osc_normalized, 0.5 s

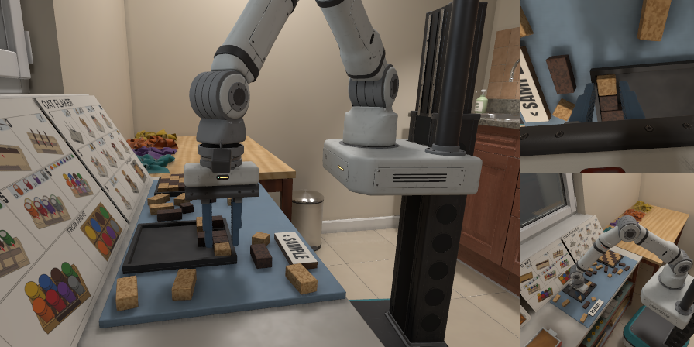R 460 434 50, 1 0 -100, 99 15 1, 31. Camera 432 945 278, -6 -97 -23, -100 6 1

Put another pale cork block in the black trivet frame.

[-0.371, 0.289, 0.113, -0.004, 0.003, 0.121, 0.43]
